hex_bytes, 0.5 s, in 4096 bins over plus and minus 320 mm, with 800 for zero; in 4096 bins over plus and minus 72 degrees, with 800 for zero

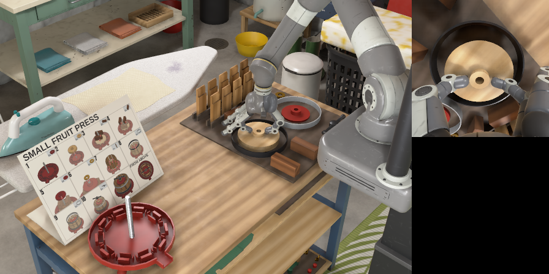R 187 1225 1632, -3 100 0, -100 -3 6, 43, tips 0 -35 158, 30 123 159, 0 32 160, -30 123 159. Base. Camera 1266, 0 61 79, 100 0 0

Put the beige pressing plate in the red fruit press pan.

7FF802818800800800DB78008287F48007E980F8007B67E98007E980F800800800
